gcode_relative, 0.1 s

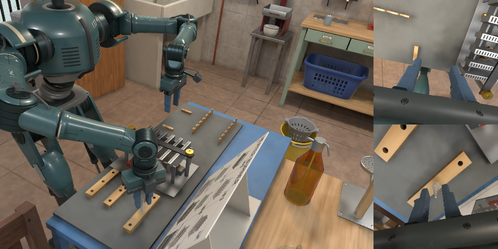R 554 -244 69, 0 0 -100, 50 87 0, 23. L 423 118 168, 0 0 -100, 0 -100 0, 50. Base. Camera 901 -760 759, -35 75 -56, 87 48 10

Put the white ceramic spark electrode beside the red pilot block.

T1 G91 G1 X-0.4 Y0.9 Z-6.0
